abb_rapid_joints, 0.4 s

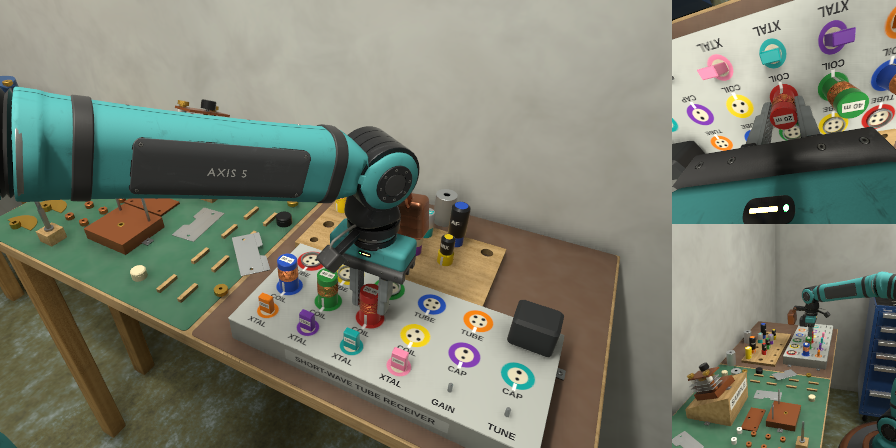R joints 17 -4 112 -1 72 -34, 572 -164 83, -1 -1 -100, -29 96 -1, 31. Camera 187 -498 598, 55 58 -59, 72 -69 -1
MoveAbsJ [17.5,-4.3,112.5,-0.8,72.0,-34.2], vmax, fine, tool0;
g_MoveTo 30.6;

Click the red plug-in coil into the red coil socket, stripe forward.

MoveAbsJ [17.8,-4.5,112.4,-0.1,72.1,-34.7], vmax, fine, tool0;
g_MoveTo 45.6;
